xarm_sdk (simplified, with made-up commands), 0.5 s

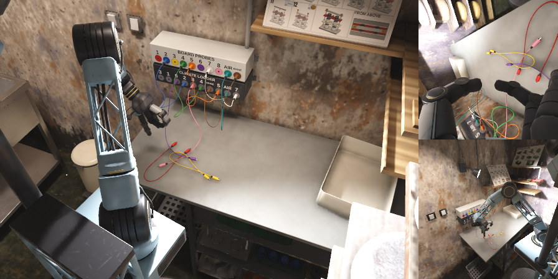R 548 245 235, 8 -73 -68, 16 68 -72, 24, tips 0 -25 158, 30 125 156, 0 23 160, -30 124 158. Base. Camera -249 -486 1239, 59 37 -72, 52 -85 -2
arm.set_servo_cartesian([547.7, 245.2, 235.1, -133.3, 10.2, 177.0])
arm.set_gripper_position(134)
arm.move_thumb(0.0, -24.7, 157.8)
arm.move_index(30.3, 125.2, 156.4)
arm.move_middle(0.0, 22.6, 159.8)
arm.move_ring(-30.3, 123.8, 157.9)
base.move(0.0, 0.0, 0.0)

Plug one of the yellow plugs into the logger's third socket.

arm.set_servo_cartesian([531.1, 116.1, 175.2, -157.8, 9.0, 136.6])
arm.set_gripper_position(133)
arm.move_thumb(0.0, -25.0, 157.6)
arm.move_index(30.3, 125.1, 156.5)
arm.move_middle(0.0, 22.5, 159.6)
arm.move_ring(-30.3, 124.6, 157.6)
base.move(0.2, 0.0, 0.0)
